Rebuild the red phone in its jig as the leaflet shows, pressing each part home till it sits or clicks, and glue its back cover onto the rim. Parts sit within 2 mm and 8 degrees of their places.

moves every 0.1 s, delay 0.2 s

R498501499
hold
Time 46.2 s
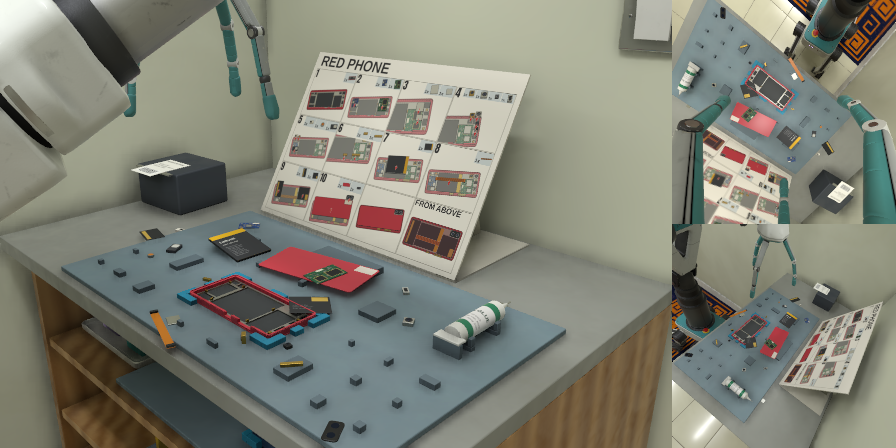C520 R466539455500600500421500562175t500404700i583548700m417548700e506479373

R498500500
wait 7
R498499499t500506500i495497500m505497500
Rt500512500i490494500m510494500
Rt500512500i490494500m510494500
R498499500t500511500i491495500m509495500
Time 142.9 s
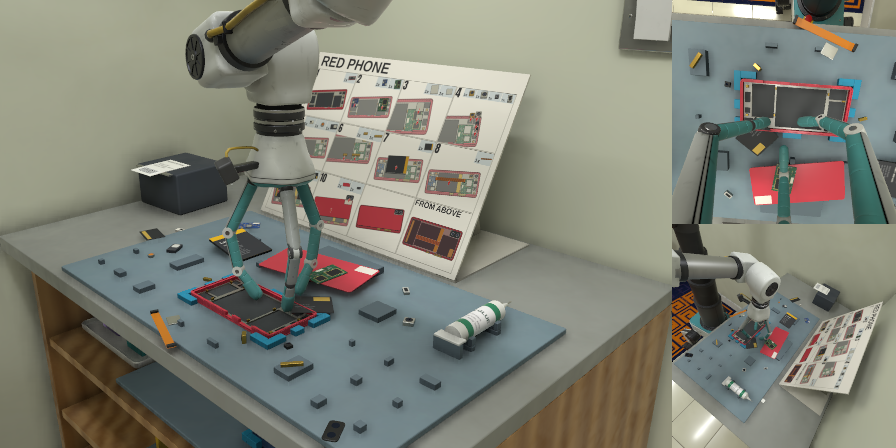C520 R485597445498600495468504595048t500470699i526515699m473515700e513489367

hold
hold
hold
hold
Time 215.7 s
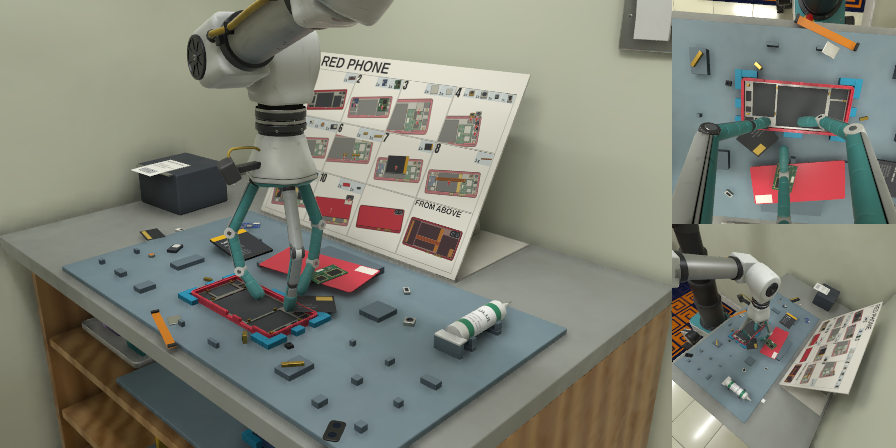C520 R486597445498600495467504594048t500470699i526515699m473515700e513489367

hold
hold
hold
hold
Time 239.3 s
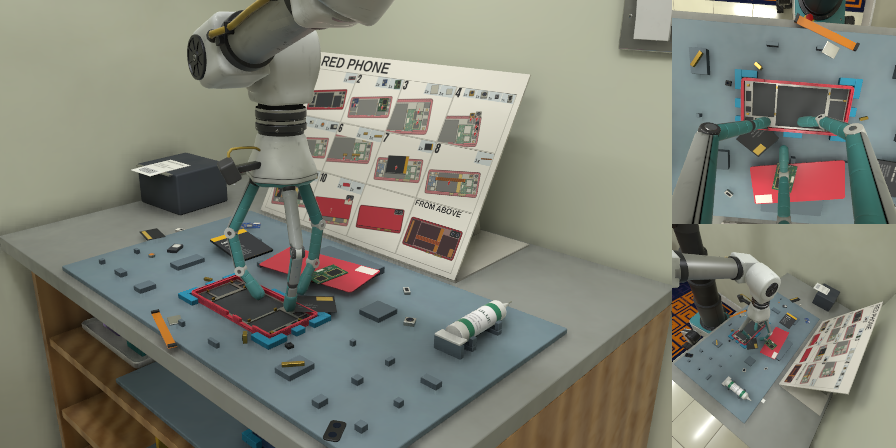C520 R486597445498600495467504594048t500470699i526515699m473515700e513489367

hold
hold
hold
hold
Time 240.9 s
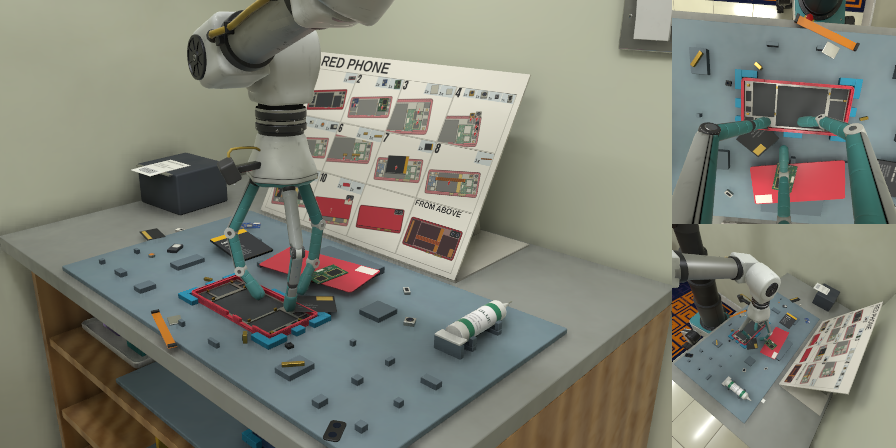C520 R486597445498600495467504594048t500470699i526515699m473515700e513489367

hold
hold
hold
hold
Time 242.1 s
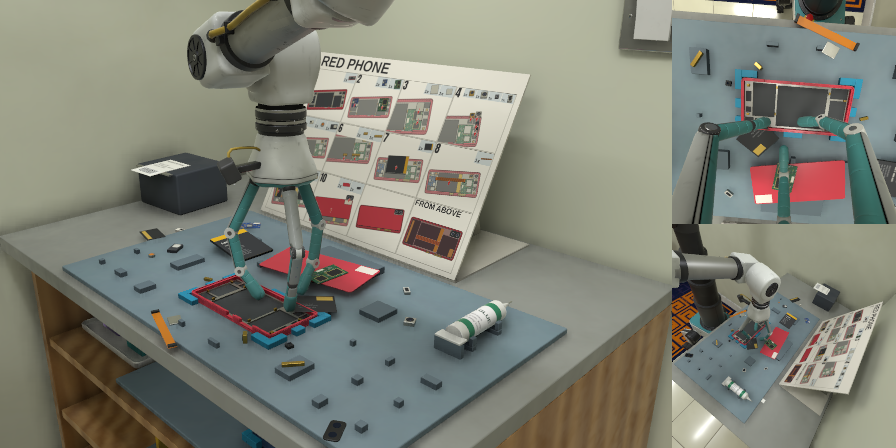C520 R486597445498600495467504594048t500470699i526515699m473515700e513489367

hold
hold
hold
hold
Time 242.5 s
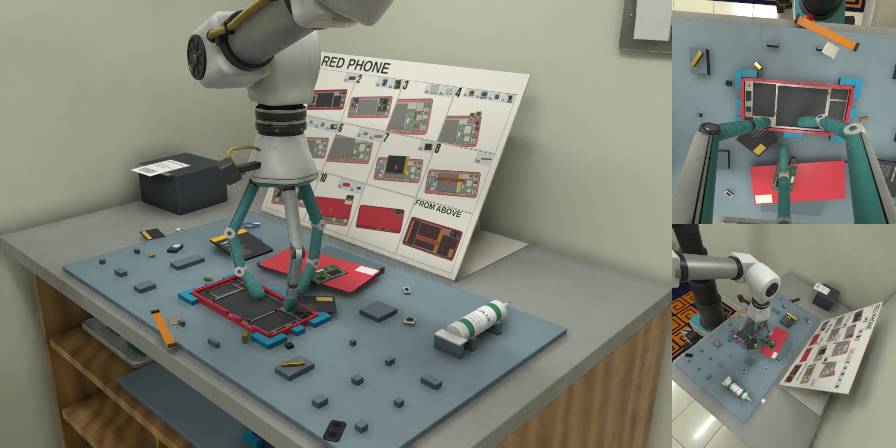C520 R486597445498600495467504594048t500470699i526515699m473515700e513489367

hold
hold
hold
hold
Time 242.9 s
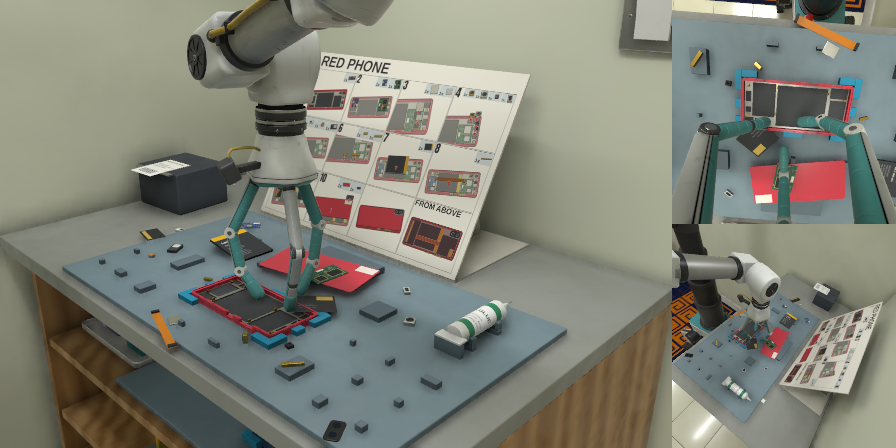C520 R486597445498600495467504594048t500470699i526515699m473515700e513489367

hold
hold
Rt500493503
hold
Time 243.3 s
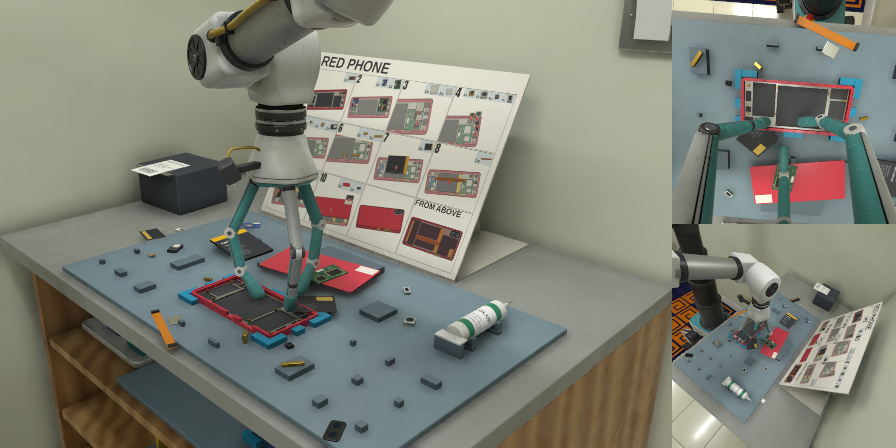C520 R486597445498600495467504594048t500470699i526515699m473515700e513489367

hold
hold
hold
hold
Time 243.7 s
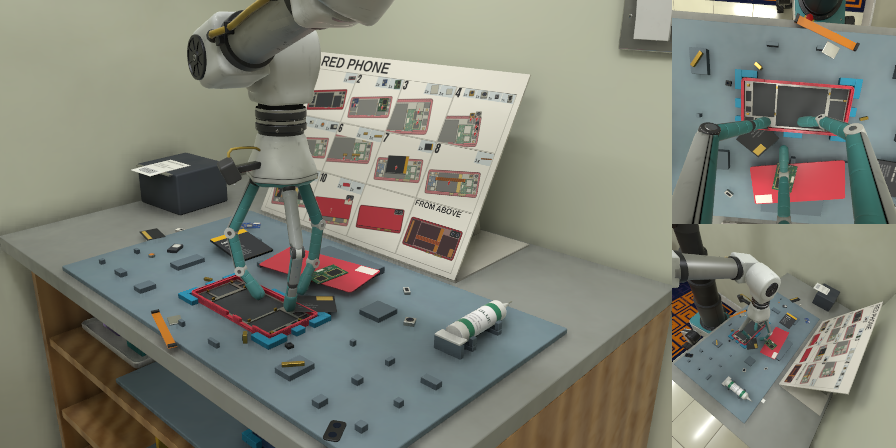C520 R486597445498600495467504594048t500470699i526515699m473515700e513489367

hold
hold
hold
hold
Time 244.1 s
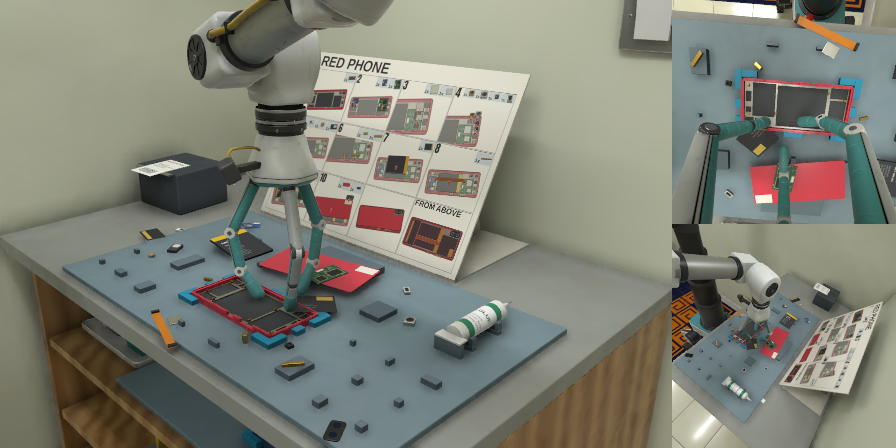C520 R486597445498600495467504594048t500470699i526515699m473515700e513489367

hold
hold
hold
hold
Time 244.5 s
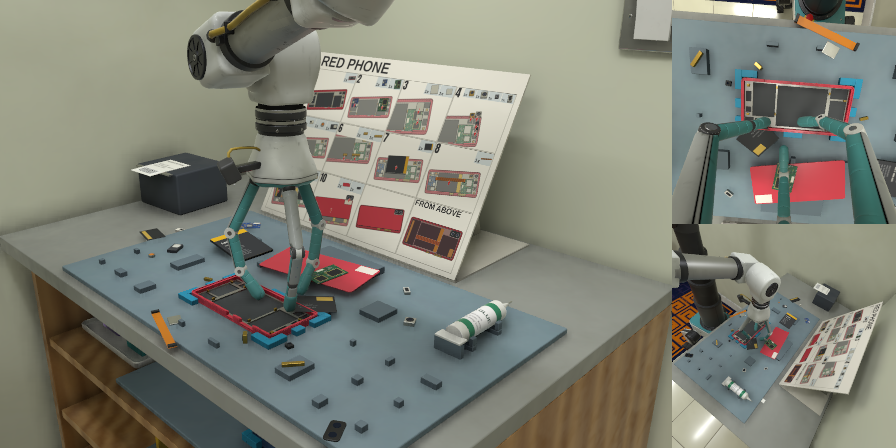C520 R486597445498600495467504594048t500470699i526515699m473515700e513489367

hold
hold
hold
hold
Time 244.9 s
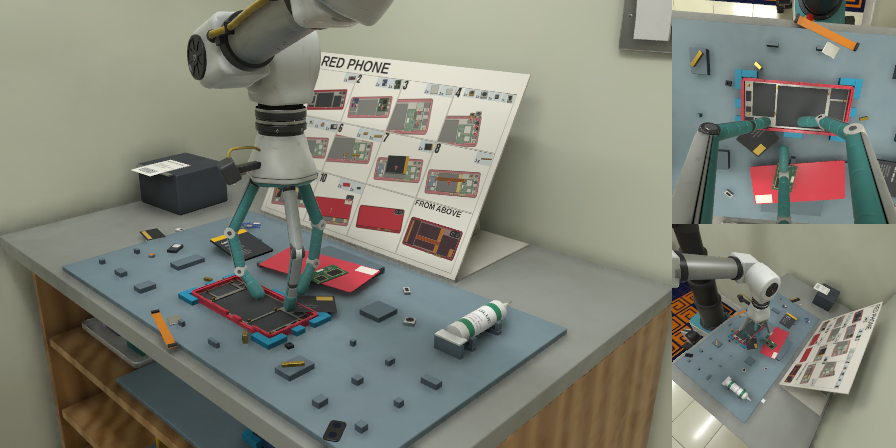C520 R486597445498600495467504594048t500470699i526515699m473515700e513489367

hold
hold
hold
hold
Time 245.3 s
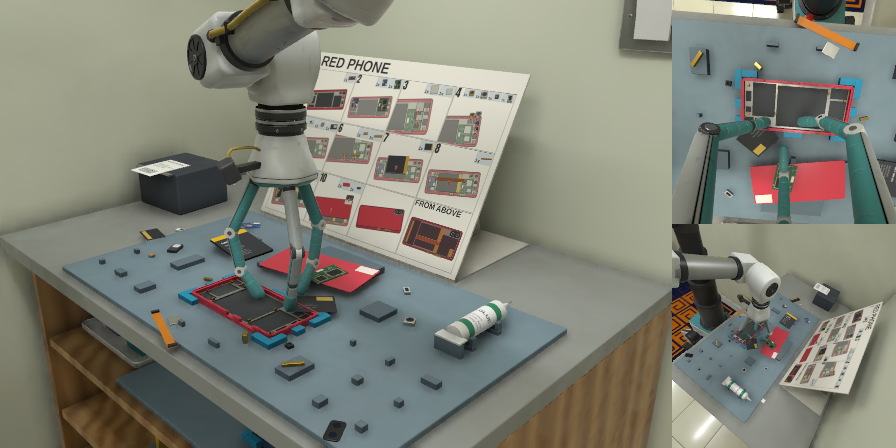C520 R486597445498600495467504594048t500470699i526515699m473515700e513489367

hold
hold
hold
hold
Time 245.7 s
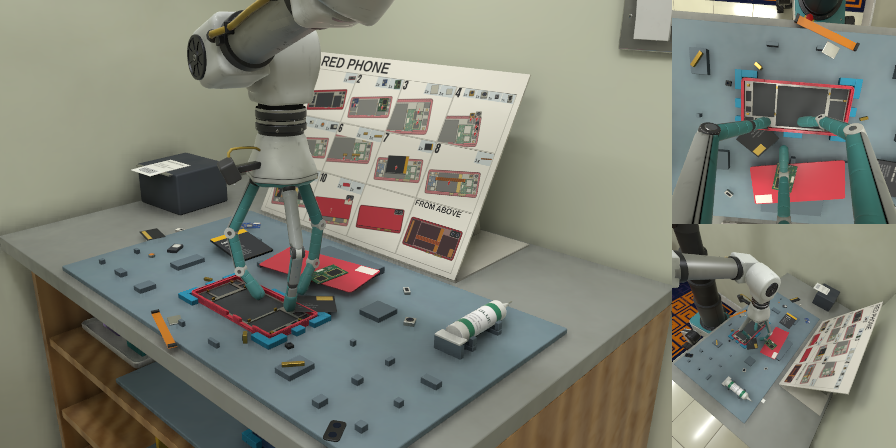C520 R486597445498600495467504594048t500470699i526515699m473515700e513489367

hold
hold
Rt500492503
hold
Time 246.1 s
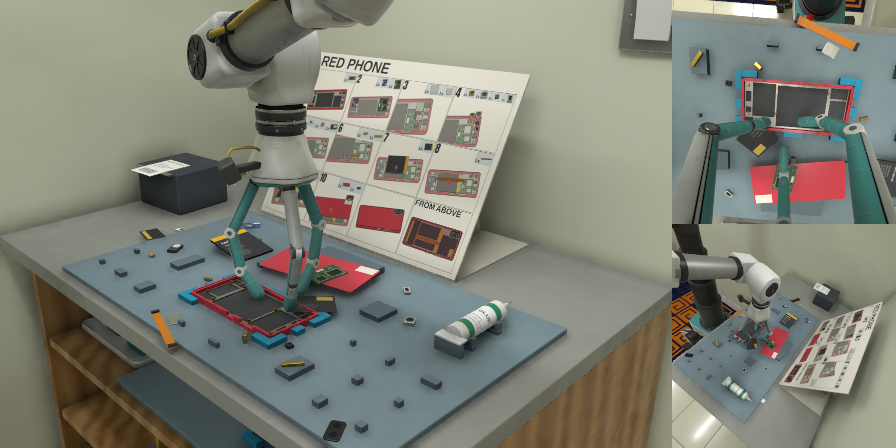C520 R486597445498600495467504594048t500470699i526515699m473515700e513489367

hold
hold
hold
hold
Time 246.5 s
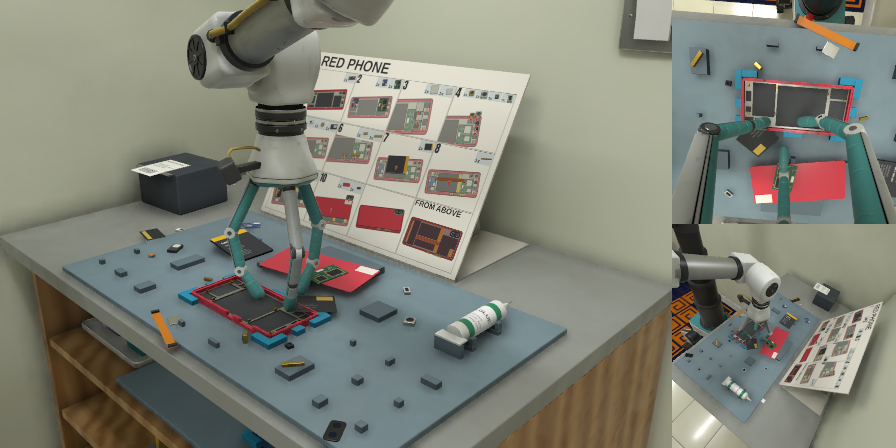C520 R486597445498600495467504594048t500470699i526515699m473515700e513489367

hold
hold
hold
hold
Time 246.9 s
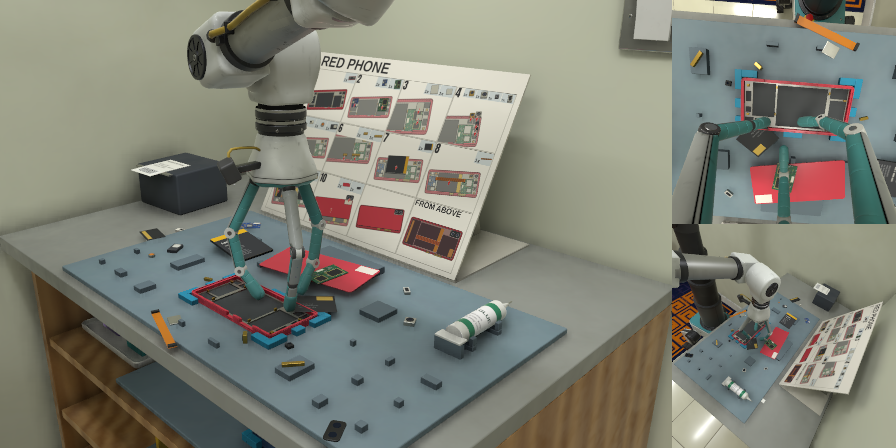C520 R486597445498600495467504594048t500470699i526515699m473515700e513489367

hold
hold
Rt500493503
hold
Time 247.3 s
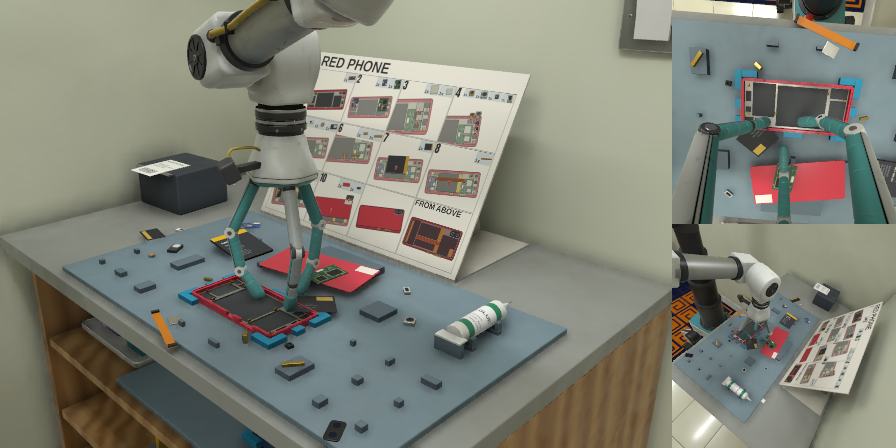C520 R486597445498600495467504594048t500470699i526515699m473515700e513489367

hold
hold
hold
hold
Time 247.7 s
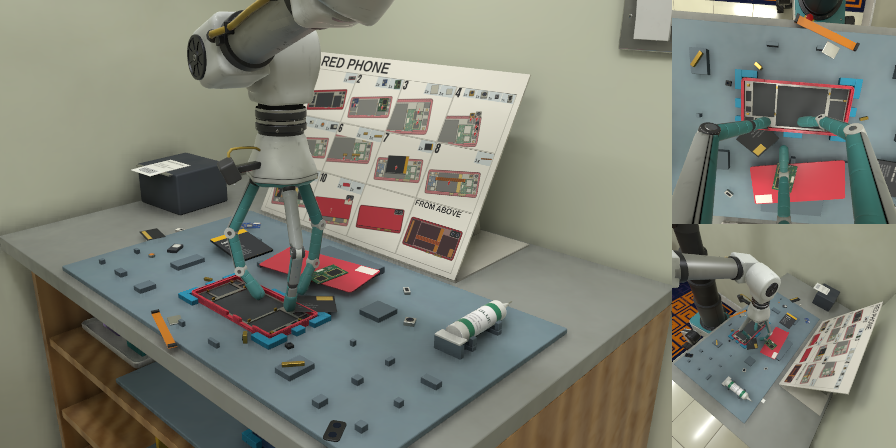C520 R486597445498600495467504594048t500470699i526515699m473515700e513489367

hold
hold
hold
hold
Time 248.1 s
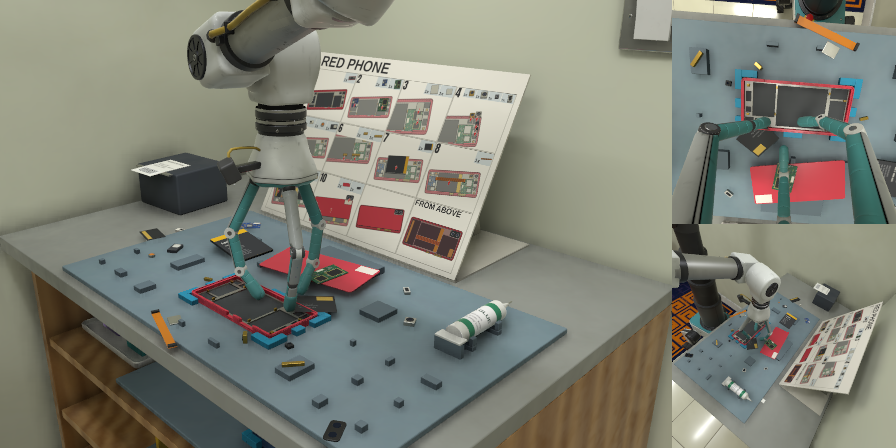C520 R486597445498600495467504594048t500470699i526515699m473515700e513489367

hold
hold
hold
hold
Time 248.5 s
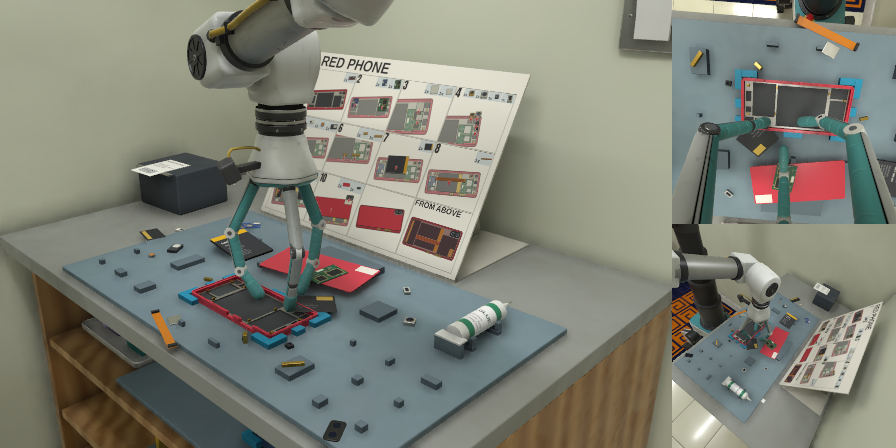C520 R486597445498600495467504594048t500470699i526515699m473515700e513489367

hold
hold
hold
hold
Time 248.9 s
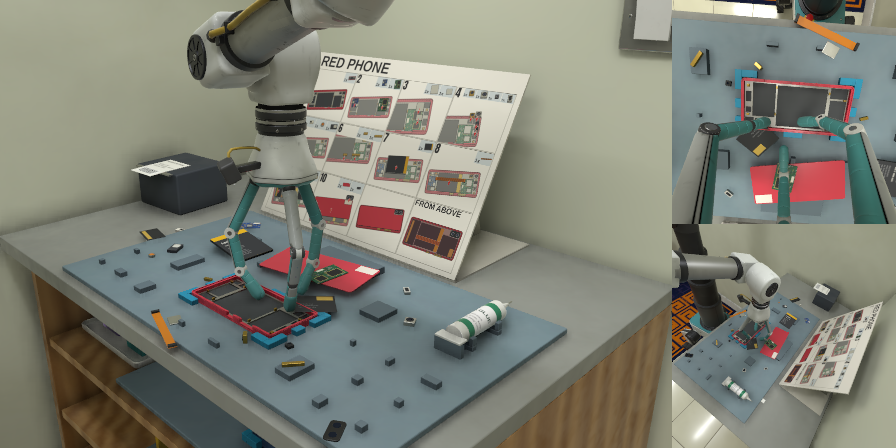C520 R486597445498600495467504594048t500470699i526515699m473515700e513489367

hold
hold
hold
hold
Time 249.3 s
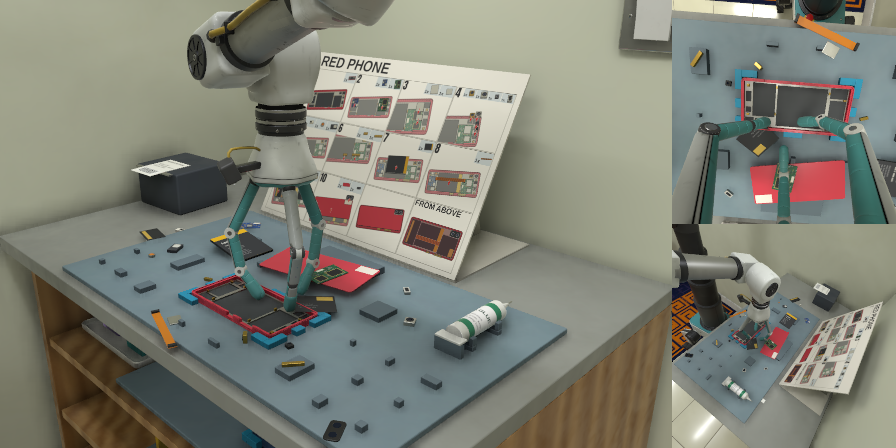C520 R486597445498600495467504594048t500470699i526515699m473515700e513489367

hold
hold
hold
hold
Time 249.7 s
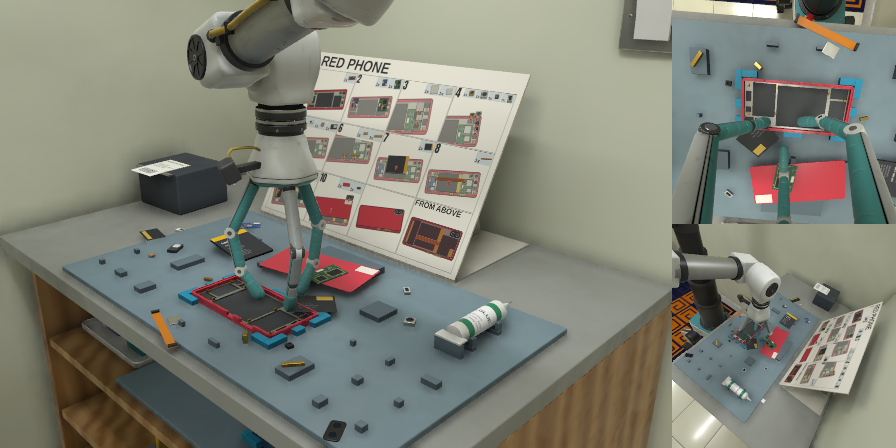C520 R486597445498600495467504594048t500470699i526515699m473515700e513489367

hold
hold
hold
hold
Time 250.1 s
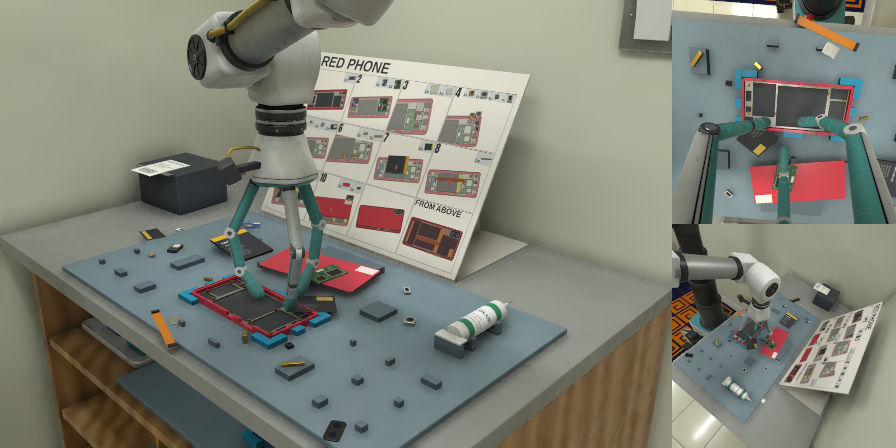C520 R486597445498600495467504594048t500470699i526515699m473515700e513489367

hold
hold
Rt500492503
hold
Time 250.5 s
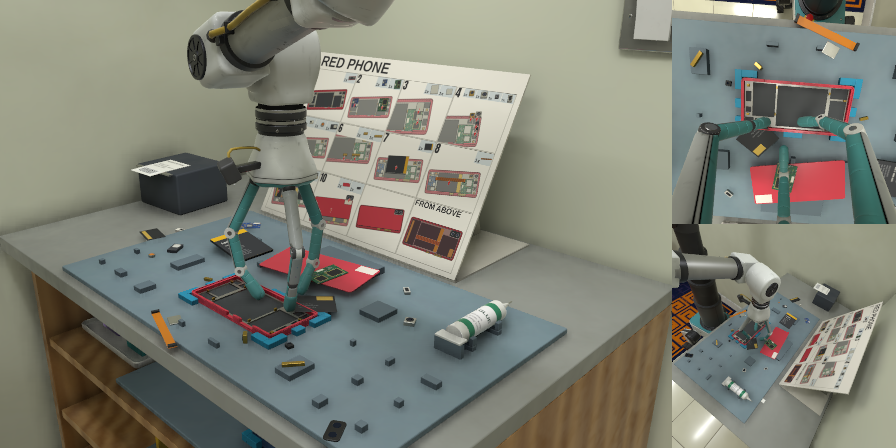C520 R486597445498600495467504594048t500470699i526515699m473515700e513489367

hold
hold
hold
hold
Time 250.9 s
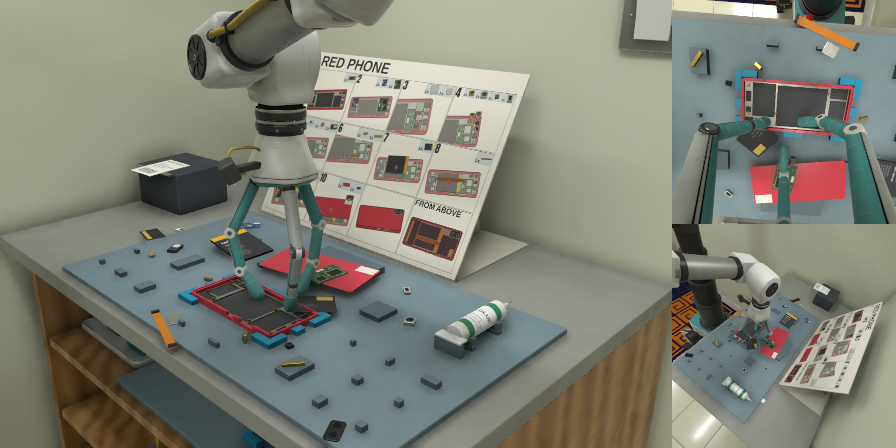C520 R486597445498600495467504594048t500470699i526515699m473515700e513489367

hold
hold
hold
hold
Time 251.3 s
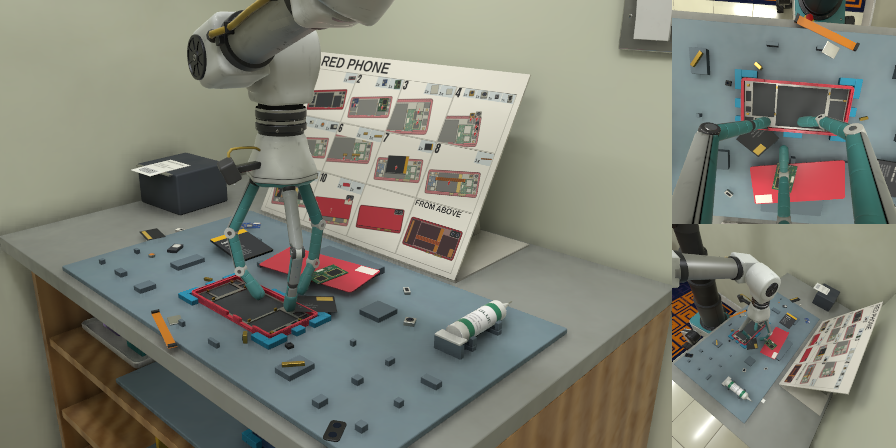C520 R486597445498600495467504594048t500470699i526515699m473515700e513489367

hold
Rt500493503
hold
hold
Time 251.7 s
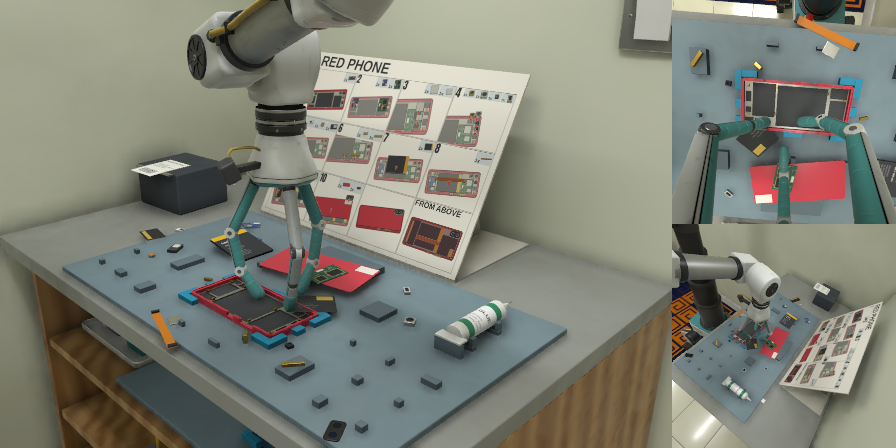C520 R486597445498600495467504594048t500470699i526515699m473515700e513489367

hold
hold
hold
hold
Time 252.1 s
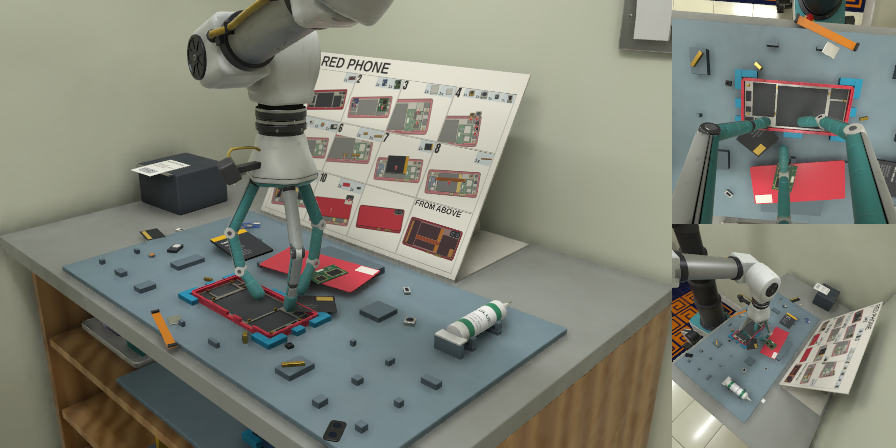C520 R486597445498600495467504594048t500470699i526515699m473515700e513489367

hold
hold
hold
hold
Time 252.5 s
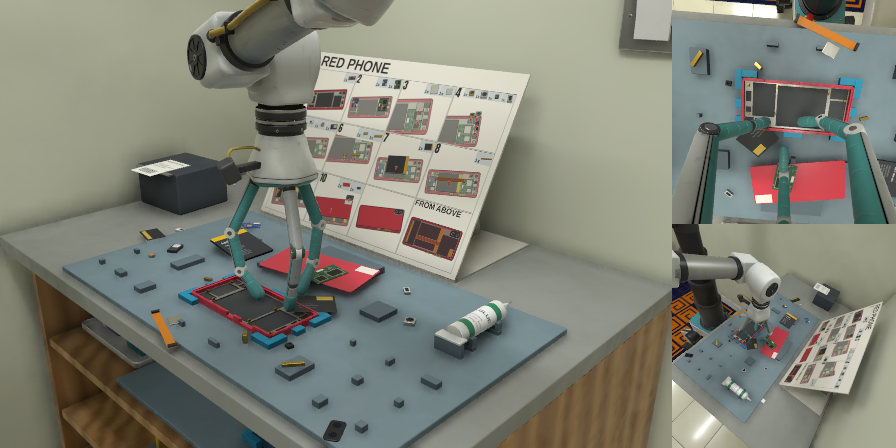C520 R486597445498600495467504594048t500470699i526515699m473515700e513489367

hold
hold
hold
hold
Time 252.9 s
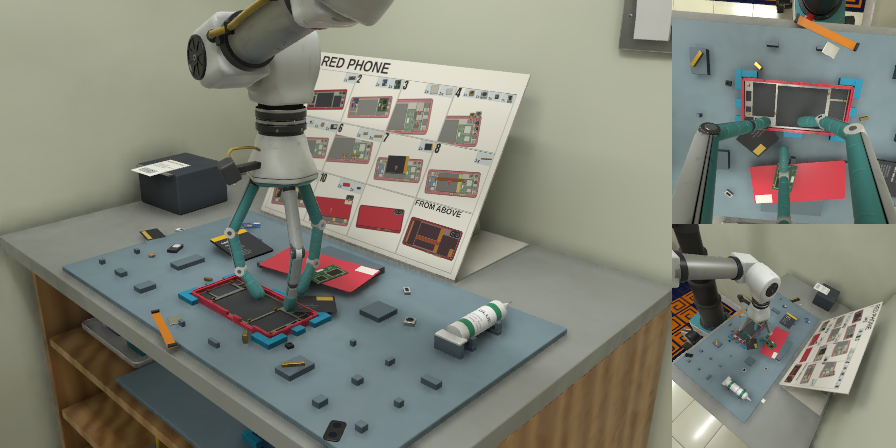C520 R486597445498600495467504594048t500470699i526515699m473515700e513489367

hold
hold
hold
hold
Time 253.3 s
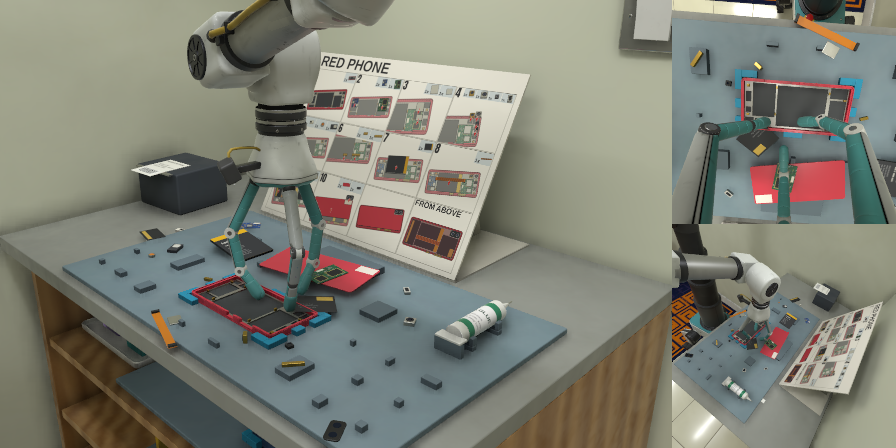C520 R486597445498600495467504594048t500470699i526515699m473515700e513489367

hold
hold
hold
hold
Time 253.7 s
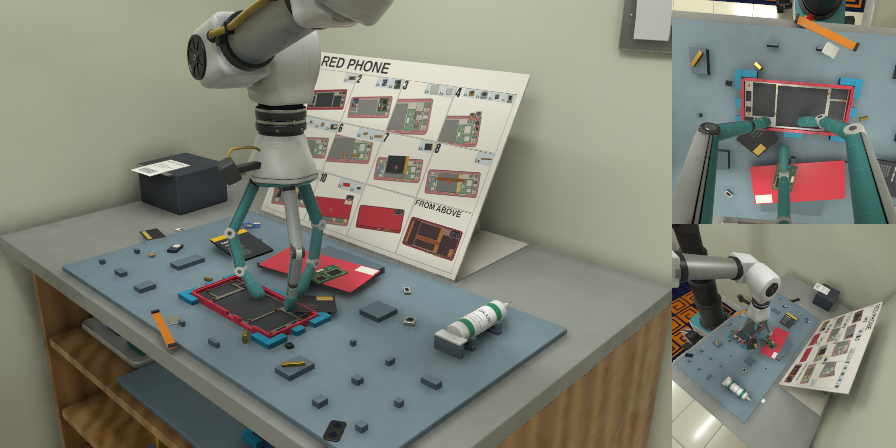C520 R486597445498600495467504594048t500470699i526515699m473515700e513489367

hold
hold
hold
hold
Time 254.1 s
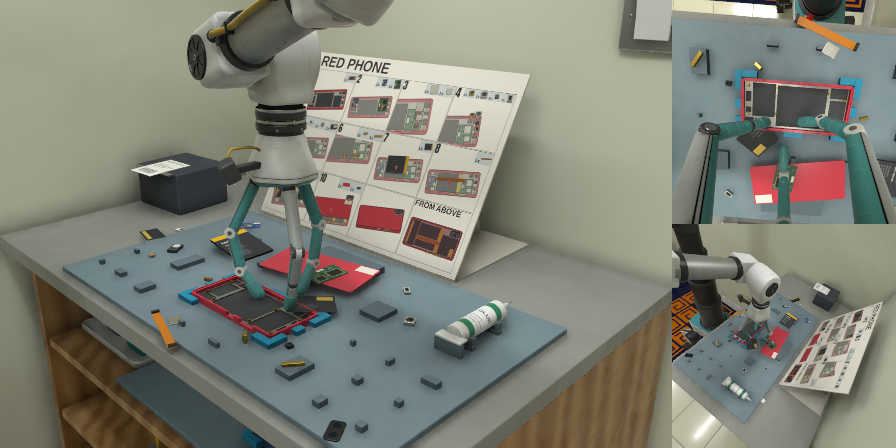C520 R486597445498600495467504594048t500470699i526515699m473515700e513489367

hold
hold
hold
hold
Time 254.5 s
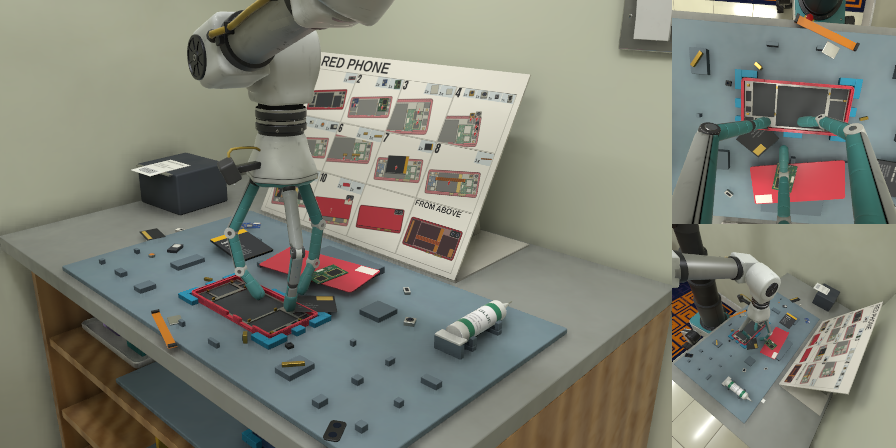C520 R486597445498600495467504594048t500470699i526515699m473515700e513489367

hold
hold
hold
hold
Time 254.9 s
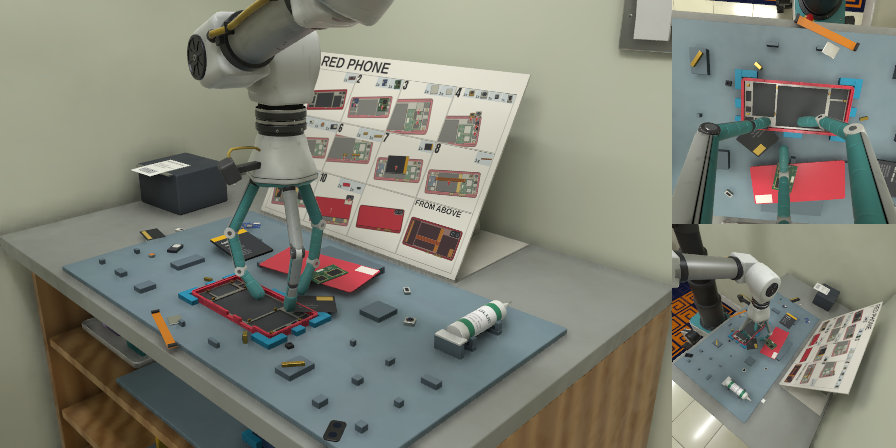C520 R486597445498600495467504594048t500470699i526515699m473515700e513489367

Rt500492503
hold
hold
hold
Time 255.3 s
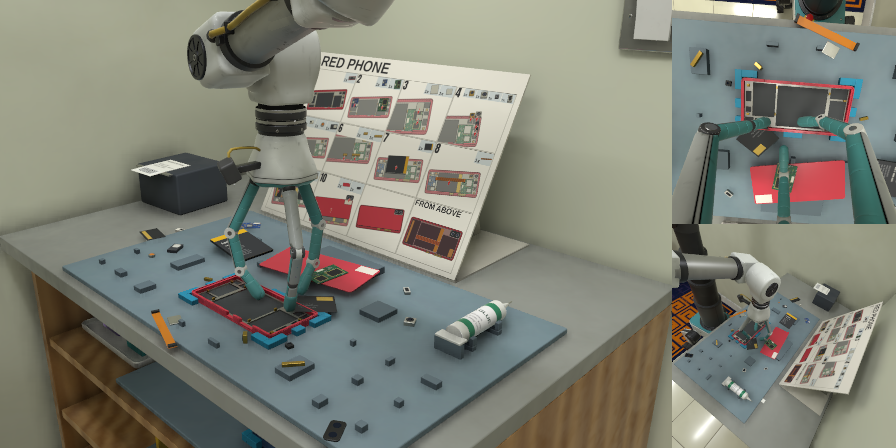C520 R486597445498600495467504594048t500470699i526515699m473515700e513489367

hold
hold
hold
hold
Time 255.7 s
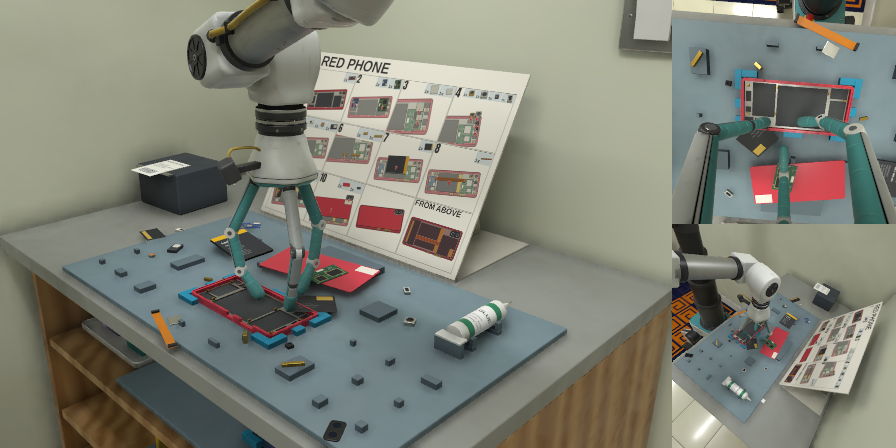C520 R486597445498600495467504594048t500470699i526515699m473515700e513489367

hold
hold
Rt500493503
hold
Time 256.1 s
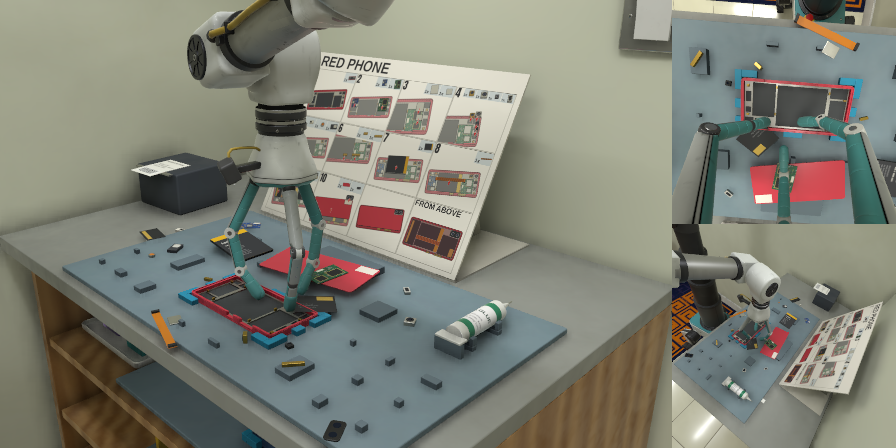C520 R486597445498600495467504594048t500470699i526515699m473515700e513489367

hold
hold
hold
hold
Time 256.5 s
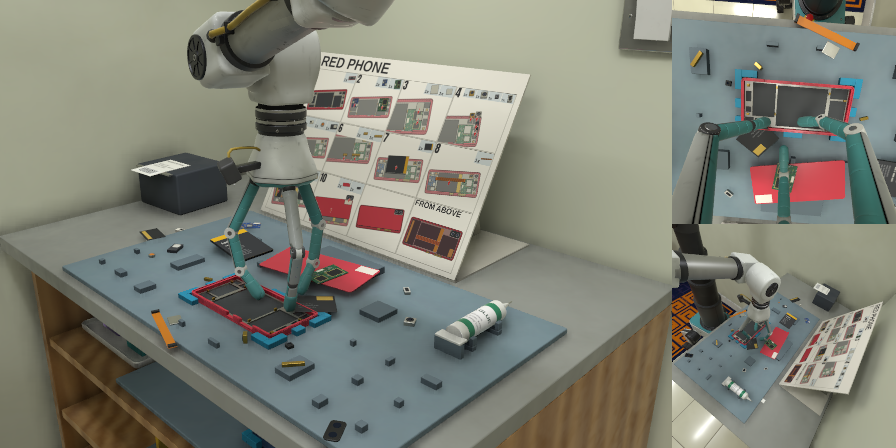C520 R486597445498600495467504594048t500470699i526515699m473515700e513489367

hold
hold
hold
hold
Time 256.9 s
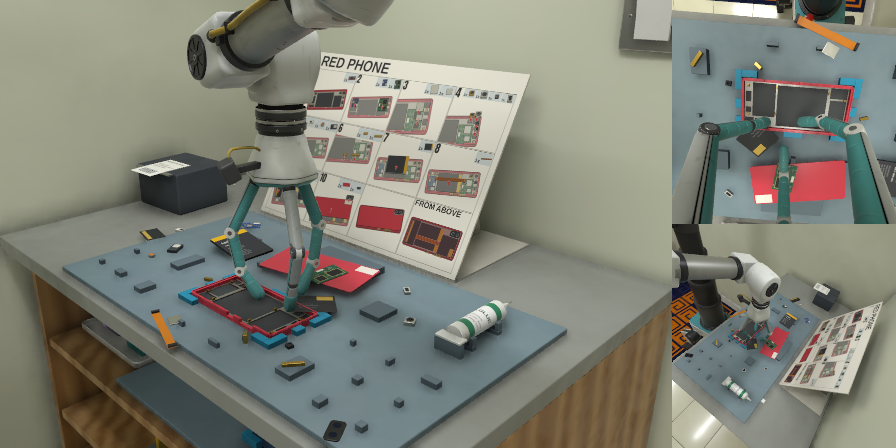C520 R486597445498600495467504594048t500470699i526515699m473515700e513489367

hold
hold
hold
hold
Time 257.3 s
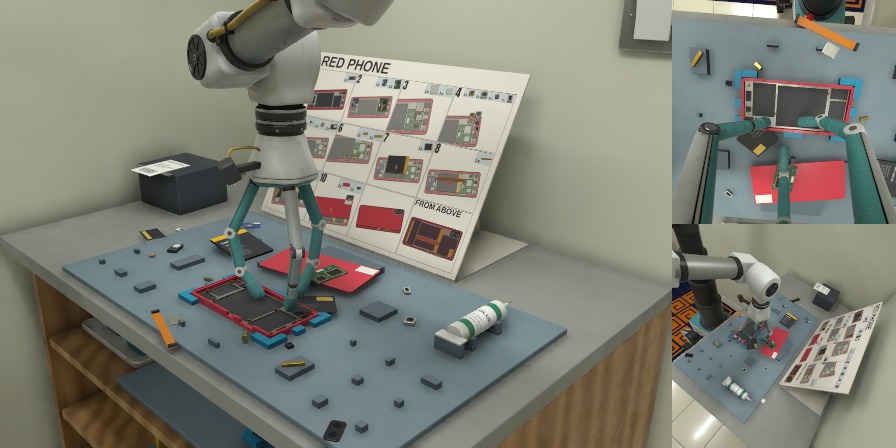C520 R486597445498600495467504594048t500470699i526515699m473515700e513489367

hold
hold
hold
hold
